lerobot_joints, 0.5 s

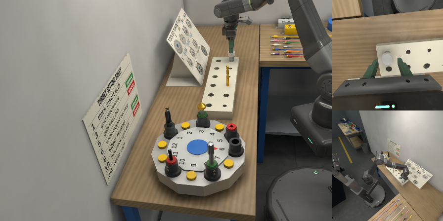R joints 58 43 68 0 69 -35, 309 -525 124, 0 0 -100, 39 92 0, 54. Torso joints 454. Base. Camera 781 919 895, -5 -80 -60, -98 16 -13
{"j1.pos": 58.2, "j2.pos": 43.1, "j3.pos": 67.6, "j4.pos": 0.1, "j5.pos": 69.4, "j6.pos": -35.5, "grip.pos": 49, "t1.pos": 454.3, "forward.pos": 0.0, "left.pos": 0.0, "turn_left.pos": 0.0}

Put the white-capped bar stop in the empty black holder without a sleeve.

{"j1.pos": 58.1, "j2.pos": 44.8, "j3.pos": 69.4, "j4.pos": -0.3, "j5.pos": 65.7, "j6.pos": -35.2, "grip.pos": 18, "t1.pos": 454.3, "forward.pos": 0.1, "left.pos": 0.0, "turn_left.pos": 0.0}
